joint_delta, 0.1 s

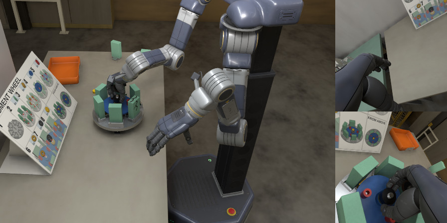R joints -30 31 -18 80 -30 -115 91, 456 -19 127, 0 0 -100, 54 -84 0, 36, tips 15 21 124, 23 72 126, 6 72 126, -10 40 66, -21 39 59. L joints 75 32 -21 120 46 -115 -22, 341 420 274, 0 0 -100, -100 0 0, 96, tips 15 12 123, 21 -106 124, 4 -106 125, -13 -107 122, -28 -104 102. Torso joints 662. Base. Camera 527 1099 987, -19 -74 -64, -98 22 4

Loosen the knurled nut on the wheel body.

R504496496507500505486492t500504500i500494500m500494500r500500500l500500499 B500500500
